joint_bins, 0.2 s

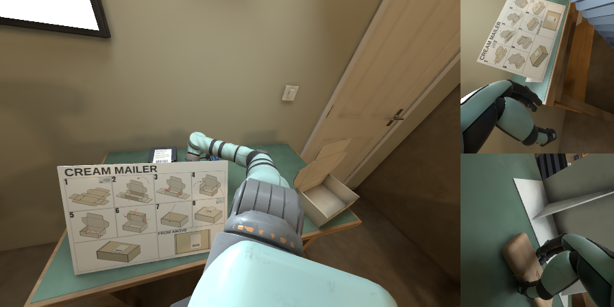R joints 4 67 1 81 150 -115 -100, 354 -460 17, 32 25 -91, -52 85 5, 40, tips 13 12 104, 18 64 105, 3 65 105. L joints 38 52 -26 118 104 -82 -17, 438 134 115, 22 -8 -97, -1 100 -9, 41, tips 12 -12 105, 18 -67 105, 3 -66 105. Torso joints 232. Base. Head -72 36. Camera 93 -85 569, 17 -77 -61, -94 -32 13

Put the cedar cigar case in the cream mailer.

126 133 130 132 133 128 131 81 128 128 128 128 128 128 128 128 128 128 128 128 128 128 128 128 131 128 128 128 128 128 128 128 128 128 128 128 128 128 128 128
